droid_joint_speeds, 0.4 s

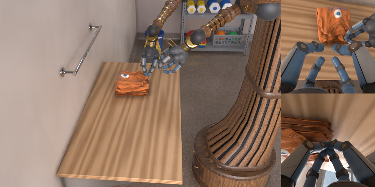R joints 51 72 -113 104 71 -47 -80, 646 -102 87, 15 43 -89, -76 63 17, 0, tips 0 -13 179, 11 -2 179, -1 6 179, -14 1 181. L joints -99 76 120 137 -18 -60 75, 553 32 209, 67 -13 -73, 47 -69 55, 36, tips 0 28 179, 28 0 179, 0 -28 179, -28 0 179. Torso joints 454. Base. Camera 668 1550 1080, 1 -82 -57, -100 0 -3

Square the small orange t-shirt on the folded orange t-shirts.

[0.02, 0.00, -0.01, 0.00, 0.01, 0.00, -0.02, 1.00, 0.000, 0.000, 0.000, 0.000, 0.000, 0.000, 0.000, 0.000, 0.000, 0.000, 0.000, 0.000, 0.00, 0.00, 0.00, 0.00, 0.00, 0.00, 0.00, 0.81, 0.000, 0.000, 0.000, 0.000, 0.000, 0.000, 0.000, 0.000, 0.000, 0.000, 0.000, 0.000, 0.000, 0.000, 0.000, 0.000]
